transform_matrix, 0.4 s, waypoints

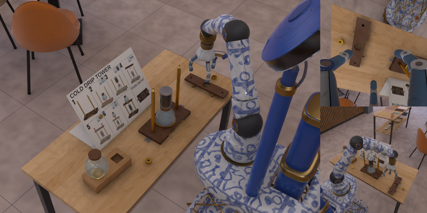R 409 -320 169, -1 1 -100, 27 96 1, 108, tips 0 -62 146, 54 31 147, -54 31 147. Base. Camera -211 1041 1435, 38 -59 -71, -84 -55 1
matrix: -0.962 0.272 -0.010 0.409 0.272 0.962 0.009 -0.320 0.012 0.006 -1.000 0.169; gripper: 0.108; thumb: 0.000 -0.062 0.146; index: 0.054 0.031 0.147; middle: -0.054 0.031 0.147
base: 0.000 0.000 0.000

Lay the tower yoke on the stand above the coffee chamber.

matrix: -0.997 0.072 -0.005 0.421 0.072 0.997 -0.005 -0.377 0.005 -0.005 -1.000 0.069; middle: -0.053 0.031 0.147
